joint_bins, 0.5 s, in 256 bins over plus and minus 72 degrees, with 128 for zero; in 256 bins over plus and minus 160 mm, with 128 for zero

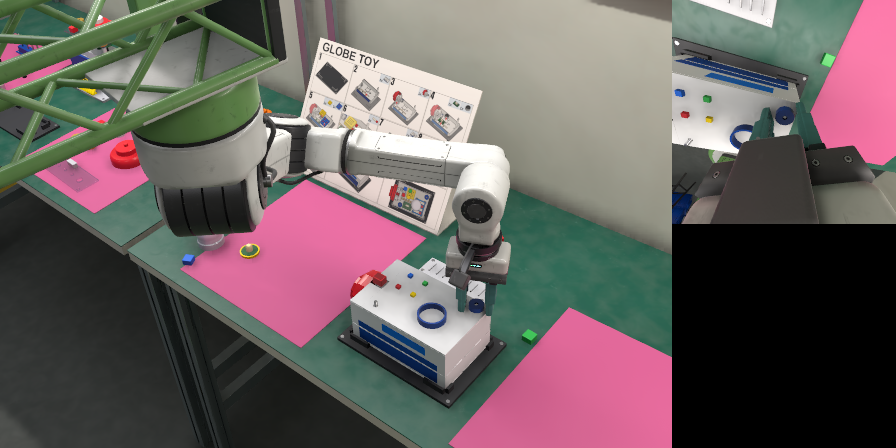R joints -52 63 100 105 -62 -88 -92, 719 -54 110, 0 0 -100, 58 -81 0, 34. Torso joints 536. Base. Camera 25 -686 1068, 43 64 -64, 78 -62 -8

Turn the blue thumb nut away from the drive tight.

127 125 126 128 130 125 111 33 128 128 128 128
